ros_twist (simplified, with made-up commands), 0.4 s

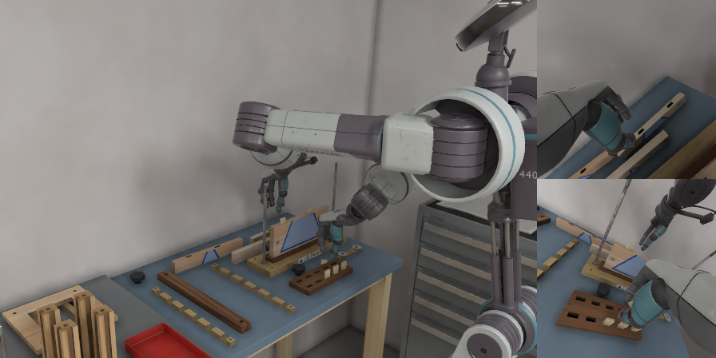R 486 -19 105, 11 0 -99, 97 -24 11, 7, tips 21 38 153, 24 78 155, 9 54 93. L 790 -92 147, -1 0 -100, -98 21 1, 31, tips 22 -32 153, 30 -83 154, 6 -84 154. Base. Camera -468 1262 894, 65 -68 -33, -72 -70 3

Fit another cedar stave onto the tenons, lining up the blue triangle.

right_twist: {linear: {x: -0.027, y: 0.018, z: -0.122}, angular: {x: 0.00, y: 0.00, z: 0.00}}
right_gripper: {position: 0.007}
right_thumb: {thumb_x: 0.000, thumb_y: 0.000, thumb_z: 0.000}
right_index: {index_x: 0.000, index_y: 0.000, index_z: 0.000}
right_middle: {middle_x: 0.000, middle_y: 0.000, middle_z: 0.000}
left_twist: {linear: {x: 0.051, y: -0.141, z: -0.146}, angular: {x: 0.00, y: 0.00, z: 0.44}}
left_gripper: {position: 0.031}
left_thumb: {thumb_x: 0.000, thumb_y: 0.000, thumb_z: 0.000}
left_index: {index_x: 0.000, index_y: 0.000, index_z: 0.000}
left_middle: {middle_x: 0.000, middle_y: 0.000, middle_z: 0.000}
cmd_vel: {linear: {x: 0.000, y: 0.000}, angular: {z: 0.000}}
